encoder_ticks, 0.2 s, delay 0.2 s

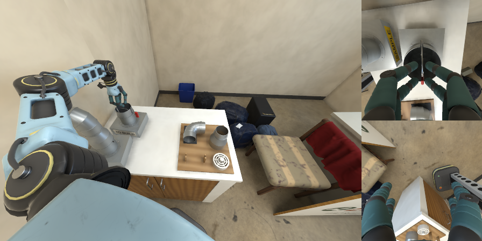R joints 9 96 -27 102 -83 72 24, 379 -470 208, -2 7 -100, -97 25 4, 112, tips 19 -66 131, 19 66 131, -19 66 131, -19 -66 131. L joints 105 78 -123 54 -77 77 -5, 408 656 227, 0 0 -100, 93 36 0, 13, tips 19 14 131, 19 -15 131, -19 -15 131, -19 14 131. Torso joints 915. Base. Head 32 48. Camera 119 42 713, 56 35 -75, 53 -85 0
2152,3140,1745,3212,1102,2871,2316,112,19,-66,131,19,66,131,-19,66,131,-19,-66,131,3246,2938,649,2667,1173,2928,1992,13,19,14,131,19,-15,131,-19,-15,131,-19,14,131,915,0,0,2048,2413,2600

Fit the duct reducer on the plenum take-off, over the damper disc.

2152,3140,1745,3212,1102,2871,2315,112,19,-66,131,19,66,131,-19,66,131,-19,-66,131,3299,2978,673,2836,1107,2957,2227,84,19,52,131,19,-52,131,-19,-52,131,-19,53,131,915,0,0,2048,2412,2599
